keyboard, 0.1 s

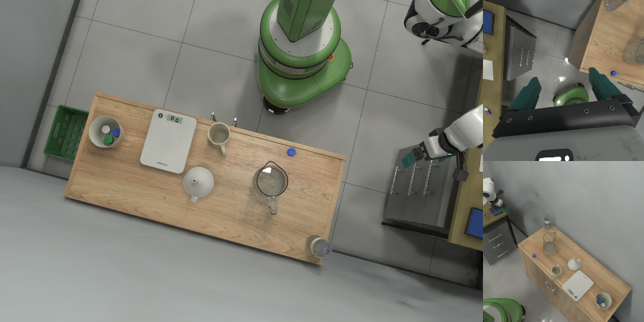R 507 961 96, -4 97 -24, -98 -9 -18, 94. Camera 1302, 0 100 9, 100 0 0

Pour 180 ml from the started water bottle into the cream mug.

> a15 f13 s14 k3 e2
